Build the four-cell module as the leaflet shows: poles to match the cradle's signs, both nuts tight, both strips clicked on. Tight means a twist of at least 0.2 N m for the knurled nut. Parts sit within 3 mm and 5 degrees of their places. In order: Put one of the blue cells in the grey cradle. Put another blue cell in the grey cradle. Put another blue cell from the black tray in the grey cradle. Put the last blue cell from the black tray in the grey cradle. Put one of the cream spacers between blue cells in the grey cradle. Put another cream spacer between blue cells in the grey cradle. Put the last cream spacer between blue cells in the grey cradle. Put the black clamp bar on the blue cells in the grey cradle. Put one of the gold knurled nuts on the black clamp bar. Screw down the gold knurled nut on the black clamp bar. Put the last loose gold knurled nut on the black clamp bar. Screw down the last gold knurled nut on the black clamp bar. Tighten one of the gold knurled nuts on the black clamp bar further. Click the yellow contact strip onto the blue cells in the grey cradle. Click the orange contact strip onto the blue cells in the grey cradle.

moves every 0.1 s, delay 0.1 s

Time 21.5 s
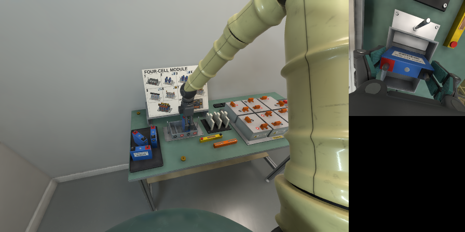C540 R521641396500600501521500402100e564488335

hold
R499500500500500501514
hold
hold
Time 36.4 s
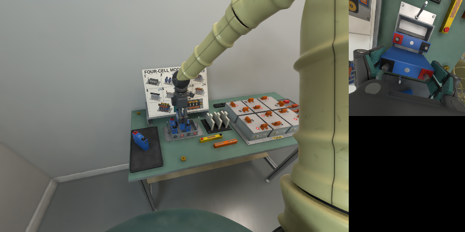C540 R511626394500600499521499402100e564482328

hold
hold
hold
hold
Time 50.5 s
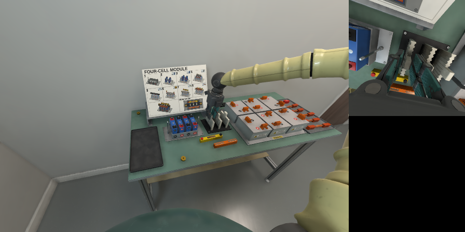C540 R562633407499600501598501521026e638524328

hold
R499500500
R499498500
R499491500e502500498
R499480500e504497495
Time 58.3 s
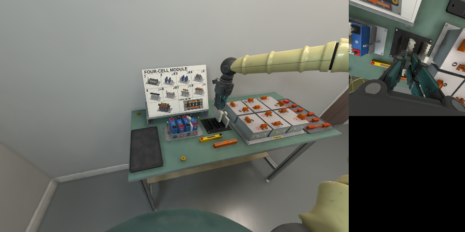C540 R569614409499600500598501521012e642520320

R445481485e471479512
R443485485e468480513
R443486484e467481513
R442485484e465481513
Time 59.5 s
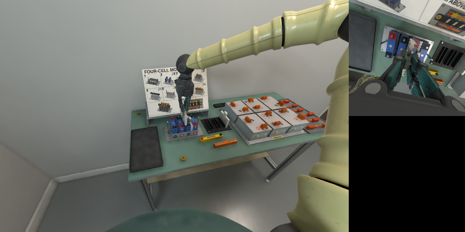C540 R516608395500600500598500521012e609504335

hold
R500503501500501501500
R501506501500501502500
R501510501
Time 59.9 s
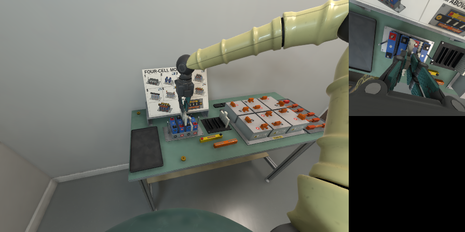C540 R516609395500600500598500521012e609504335

R501513500
R500521499e498509508
R499529499e497512511
R499533500e495512512
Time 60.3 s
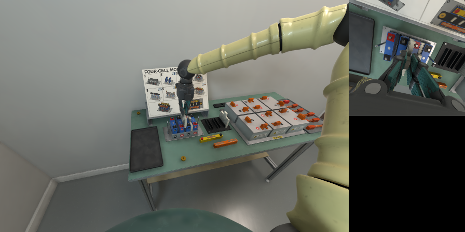C540 R517616396498600500598502521012e610507337

R500531500e495511511
R500523499
R499515499
R499506500
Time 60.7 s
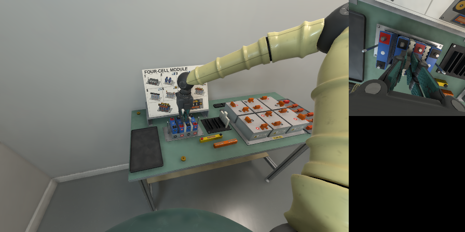C540 R517629395499600500598501521012e607512342

hold
hold
R500502500500500500514
R500502500500500500510
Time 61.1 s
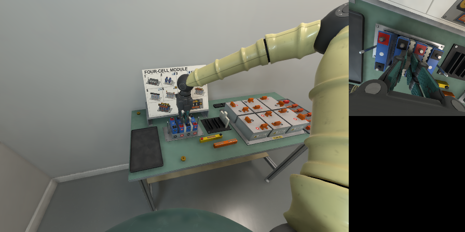C540 R517630396499600500598501521012e607512342

R499500500
hold
R500494499
R500486500
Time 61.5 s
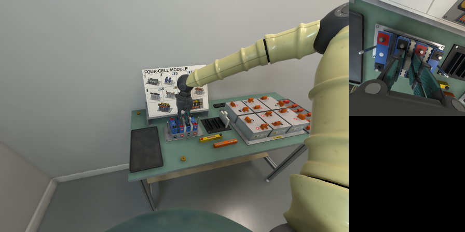C540 R517631396499600500598501521022e606512343

R506476502e511494490
R516467504e520494484
R531473508e528498482
R546489512e534505483
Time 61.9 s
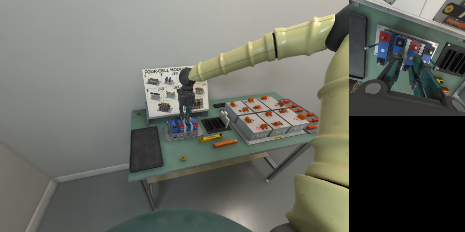C540 R520621396499600500598501521022e612510338

R554503514e536512484
R557506515500499499500e536515484
R556506515e534516485
R556506515e531515485
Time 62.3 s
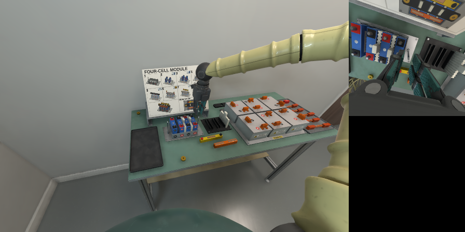C540 R542619402498600500598502521022e627514330

R556507515e529516484
R557507515e528517484
R555506514500500499504e525515485
R549505513e520513488
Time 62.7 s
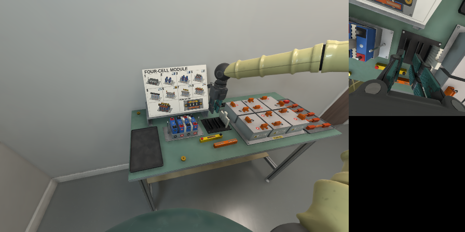C540 R568622409499600500598501522022e641522323

R539504511e515512491
R527503508
R516501504
hold
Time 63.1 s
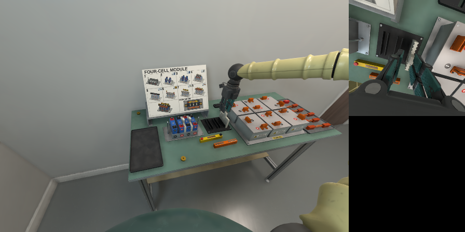C540 R586625413499600500598501522026e648527318

R500499500
hold
R499500500500500499500
R499505499
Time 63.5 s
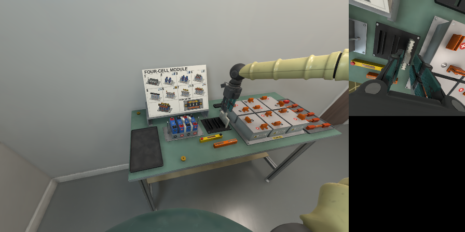C540 R587625414499600500598501522026e649527318

R501514498500501500500
R502519498
R501519499e502509503
R500513499
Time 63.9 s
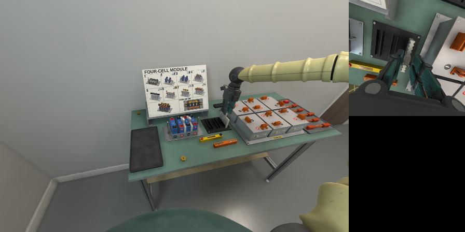C540 R588630413500600500598500521026e648528319

R499506499
hold
hold
hold
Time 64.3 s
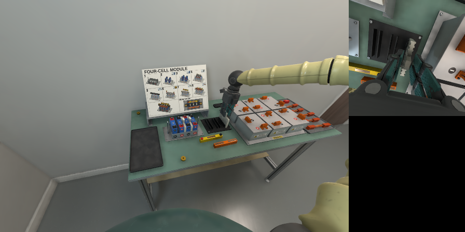C540 R588633413500600500598500521026e649530320

R500499500500500500474
hold
hold
hold
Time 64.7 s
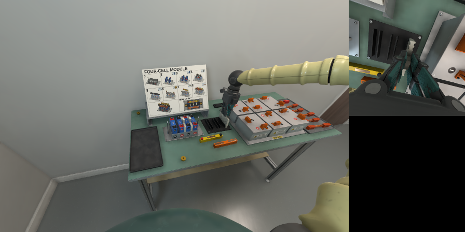C540 R588633413500600500598500521012e649530320

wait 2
R499495500
R499486500
R498472499
R494458498e501487491
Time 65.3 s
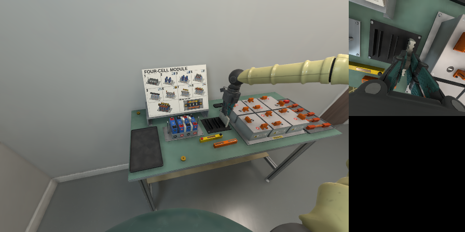C540 R588631413500600500598500521012e649529319

R484454495e496483493
R469459491e488479499
R455468489e481478505
R447479487e477479510
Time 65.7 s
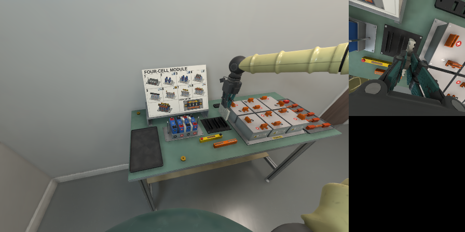C540 R581613411500600500598500521012e647522316

R444487485e474481513
R444490485e472481514
R443490486e470482514
R443489486e468482514
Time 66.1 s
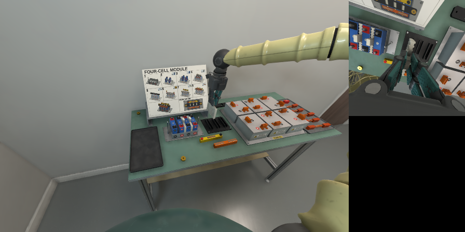C540 R557606405500600500598500521012e635512322

R442489485e466482514
R442489485e464483514
R443490486500500500500e463485514
R443491486e461486513
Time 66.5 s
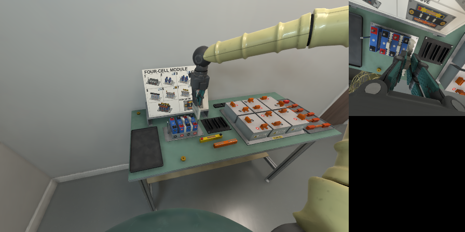C540 R532601399500600500598500521012e620504328

R448500487e463490514
R457516489e468497516
R472524493e478503515
R488523497e489506510
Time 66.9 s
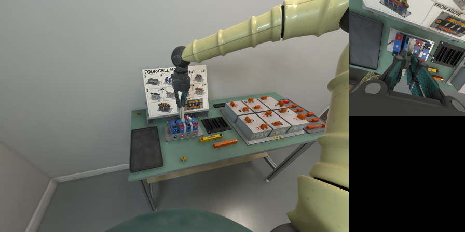C540 R510602394501600500598499521012e604500334

R497515499e497505506
R500506499
R500501500
hold
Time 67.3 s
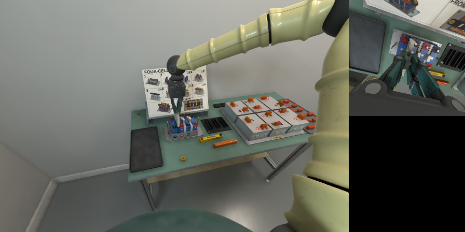C540 R506609393500600500598500521012e600501337

hold
hold
R501503500500500501500
R502506500
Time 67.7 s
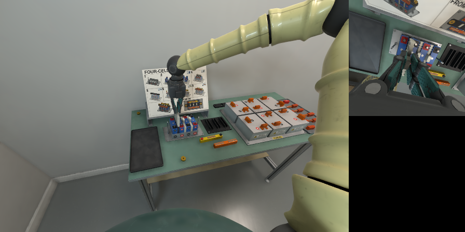C540 R506609393500600500598500521012e600502337

R501510500500500501500
R500514500
R500521500e499509507
R500528500e497512510
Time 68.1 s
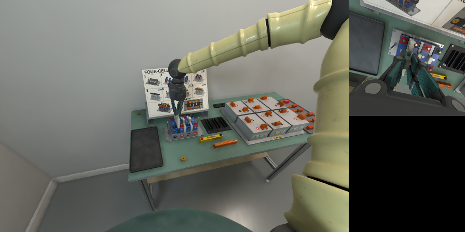C540 R507613393499600499598501521012e600503339

R500532500e495512511
R500532500e494511511
R500524499
R500514499
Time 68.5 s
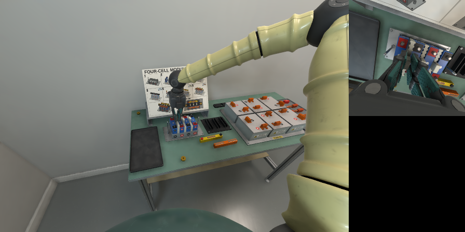C540 R507627393498600499598502521012e599509343

R499506499
hold
hold
hold
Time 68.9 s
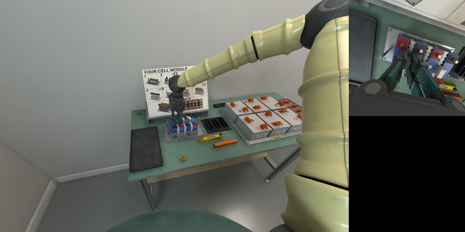C540 R506631393499600500598501521012e597510345

R500501500500500501514
R500501500500500501510
hold
hold
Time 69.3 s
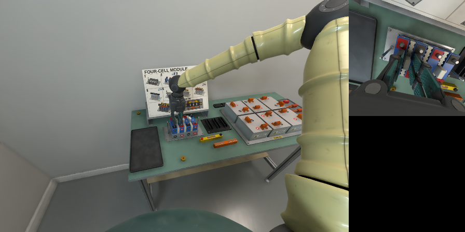C540 R507631393498600500598502521026e597510345

R499494499
R499485500
R509479504500503500500e510493491
R524478511500508499500e521495487
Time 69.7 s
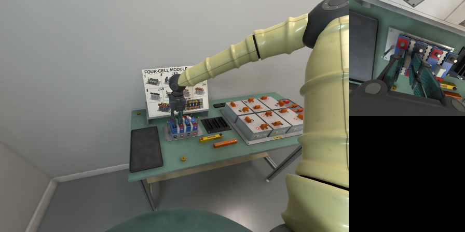C540 R506628393498600500598502521022e598508344

R539484518500513499506e527498485
R550492524500517500500e530501485
R553496526500519500500e530503486
R554497526500520499500e528504487
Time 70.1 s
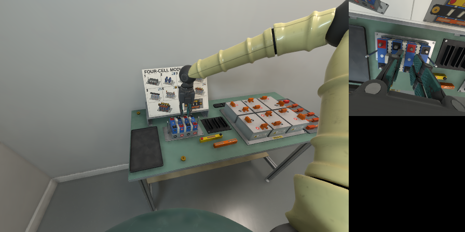C540 R522621400498600500600502503028e609507338

R554498526500520499507e525505488
R554498527500520499500e522505489
R555498528501520499500e519506491
R553498530501519499500e516506493
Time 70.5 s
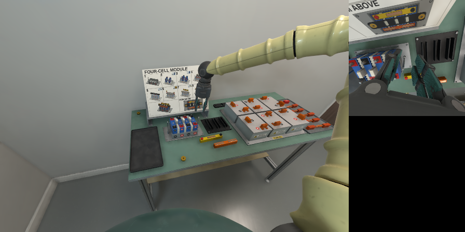C540 R547620412498600500596501472035e621510332

R551497532500519499507e511507497
R549498534500520499500e507508500
R548498536500520499500e503509504
R547498537500519499500e500510507
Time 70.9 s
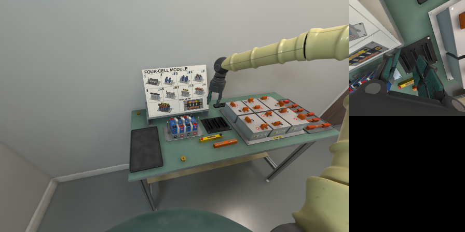C540 R570619426499600500584501445042e627514330

R546497539501519499507e497511511
R544498541501520499500e494513514
R544498542501520499500e491516517
R542498542500519499500e487518520
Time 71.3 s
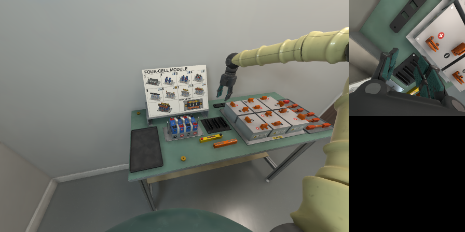C540 R591619442499600500564500423049e626520335

R542500542500519499509e485522522
R542503542501519499500e483527525
R539515538501517499500e483533526
R532531532501515499500e484540527
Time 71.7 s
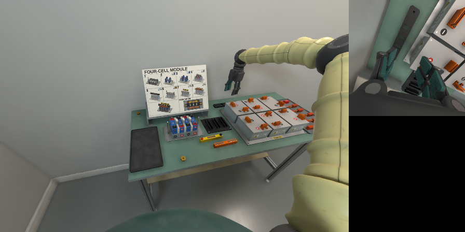C540 R611619460499600499538500408058e620530345

R522544523501511499500e488540522
R510550512501505499500e493534515
R502543504
R498531501
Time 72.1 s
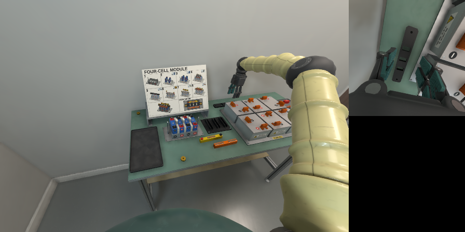C540 R621636470499600499523499403058e614547354

R498517500
hold
hold
hold
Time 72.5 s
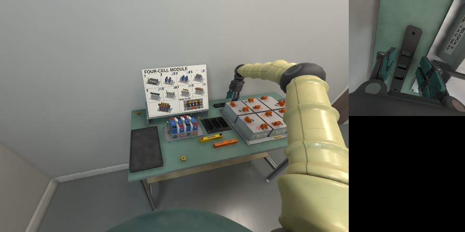C540 R622645470500600500523500403058e614551356

hold
R493510499
R488519499500501501500
R490522500
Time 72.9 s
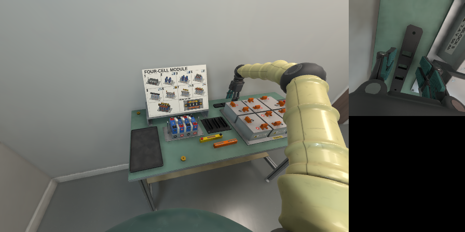C540 R621646471500600500523500403058e614551356

R497518500
R500510498
R499502499
hold
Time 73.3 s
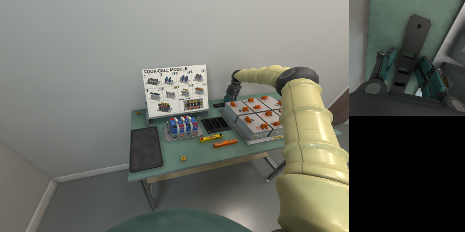C540 R618655470499600500522500402058e613555357

hold
R499499500500500500460
R499499500500500500460
R499499500500500500460
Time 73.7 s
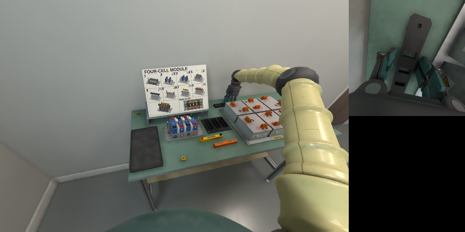C540 R618654470499600500522500402055e613555358

R499499499500500500460
R500498499
R500489499
R499477500e504489494
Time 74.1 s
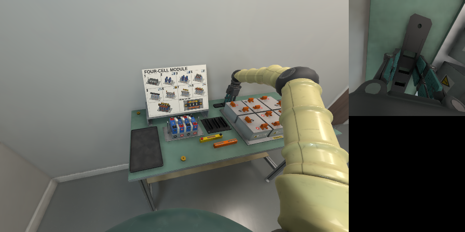C540 R618654470499600500522500402039e613555357

R499462500e504483494
R500451499e502477493
R500445499e500474492
R498445497e501475491
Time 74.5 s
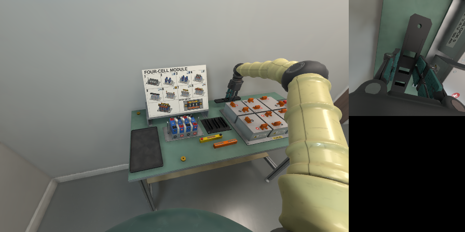C540 R618640470499600500522500402039e614548355

R493444491
R486447481
R477459468
R469475456e519458467
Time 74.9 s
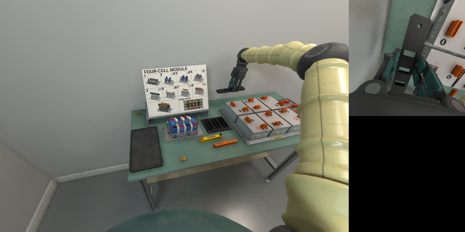C540 R615616466499600500522501402039e616533348

R464490450e520464466
R463500449499500500500e517470469
R463505449e513474472
R463504448e511477474
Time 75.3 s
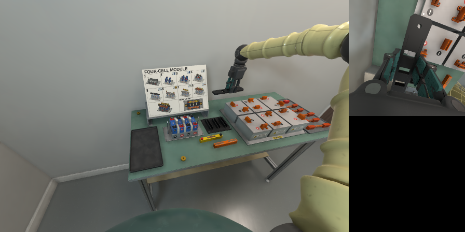C540 R601611447500600501522501402039e624516334

R461504448e507479477
R459504451499501500500e501480481
R456505455e495480486
R452504459e489481492
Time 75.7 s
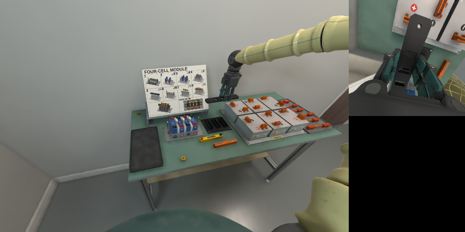C540 R584612425500600501522501402039e627505323

R448504464e483483498
R445505468e477484502
R443505473e472485507
R441504477e468487510
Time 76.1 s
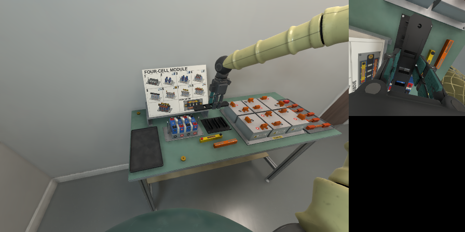C540 R562614409500600500521500402039e619497322

R439505480e463489513
R439506482e460491514
R443508483e462493514
R452511486e465497514
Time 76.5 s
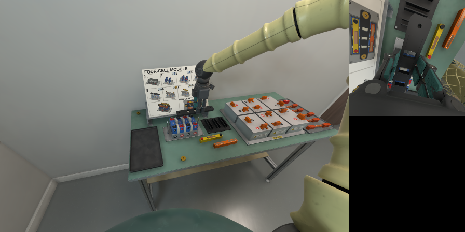C540 R536616400500600500521500402039e603491326

R470516491e476502513
R486518496e488506511
R496512499e496505507
Re499502502
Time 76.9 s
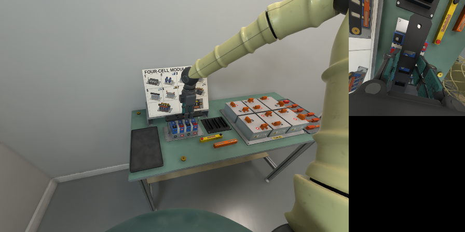C540 R522623396500600500521500402039e592491332

hold
hold
R499501501501501500500
R499503501
